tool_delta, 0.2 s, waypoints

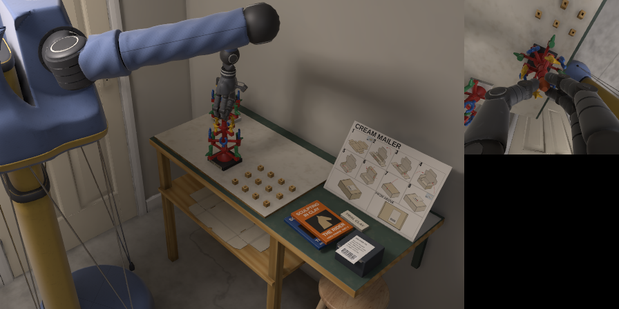R -34 1052 1817, -8 100 1, -49 -3 -87, 8, tips 0 -15 176, 15 15 177, -15 17 177. Base. Camera 1300, 0 57 82, 100 1 0

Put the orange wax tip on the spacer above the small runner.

R500500502500500500492t500515494i500489496m500486495 B500500500
